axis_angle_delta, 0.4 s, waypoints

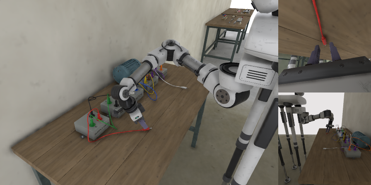R 568 136 44, -33 -35 -88, 74 -67 -1, 30. Base. Camera 229 742 646, 44 -73 -52, -85 -52 0

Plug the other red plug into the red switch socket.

position: -0.1 -0.1 -0.7; rotation: -0.73 0.51 0.46 0.8
base: 0.0 0.0 0.0
